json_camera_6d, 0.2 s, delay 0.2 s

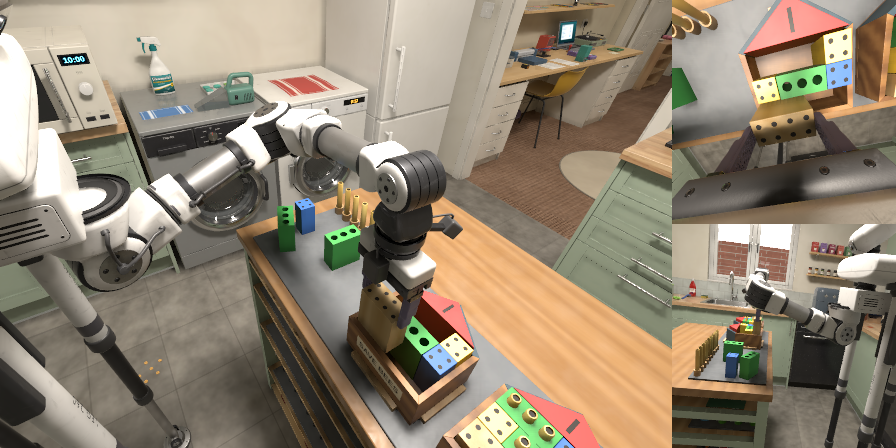R 80 122 547, -4 77 63, 55 55 -64, 78. Base. Camera 606, 4 -77 -63
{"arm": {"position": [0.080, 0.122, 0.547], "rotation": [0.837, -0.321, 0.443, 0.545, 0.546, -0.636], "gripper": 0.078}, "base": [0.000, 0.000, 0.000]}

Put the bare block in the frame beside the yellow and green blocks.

{"arm": {"position": [0.076, 0.162, 0.581], "rotation": [0.838, -0.320, 0.443, 0.545, 0.546, -0.636], "gripper": 0.069}, "base": [0.000, 0.000, 0.000]}
